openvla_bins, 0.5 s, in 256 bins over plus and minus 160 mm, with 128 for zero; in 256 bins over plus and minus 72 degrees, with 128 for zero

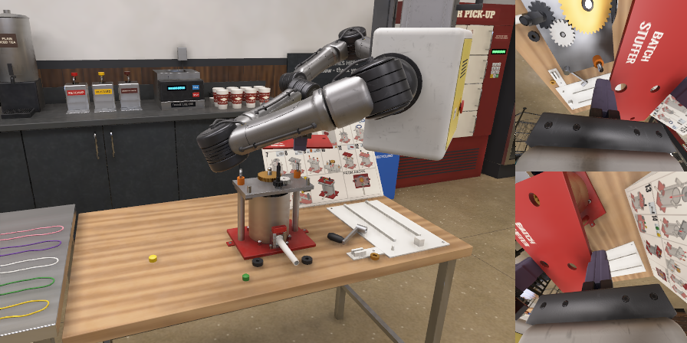R 118 -128 1356, -1 99 11, 1 -11 99, 0. L 131 -79 1216, -1 85 53, 0 -53 85, 0. Base. Camera 631, 1 -95 -33

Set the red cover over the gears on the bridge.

128 128 128 128 128 128 0 128 128 128 128 128 128 0 128 128 138
